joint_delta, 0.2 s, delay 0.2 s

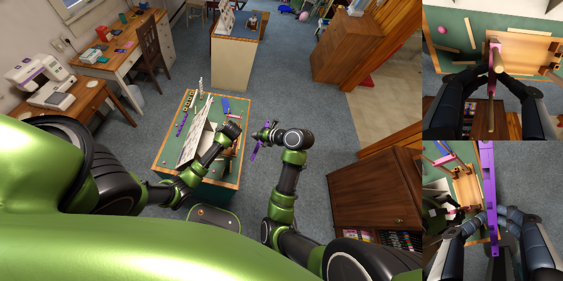R joints -6 2 128 39 -96 111, 509 -107 303, 38 4 -93, -10 -99 -9, 11, tips 0 -15 146, 12 13 147, -12 13 147. L joints -25 7 101 -19 -71 -150, 536 41 164, 2 -2 -100, 100 7 1, 13, tips 0 16 145, 12 -15 146, -12 -14 147. Torso joints 726. Base. Camera 96 19 934, 47 15 -87, 30 -96 0

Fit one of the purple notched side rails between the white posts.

R500500501500500500489t500510496i500493497m500491497 L500499499500501501509t500505500i500495500m500495500 B500500500
